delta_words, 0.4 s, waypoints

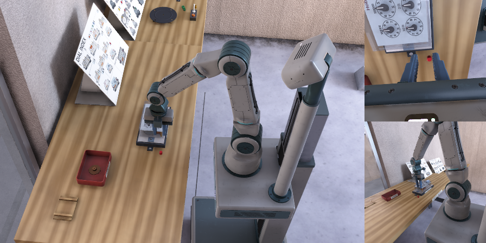R -71 1396 1162, 1 100 0, 100 -1 -10, 26. Base. Camera 1489, 1 75 66, 100 -2 0

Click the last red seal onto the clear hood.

R right 4 down 46 near 41 tipaway 0 B500500500
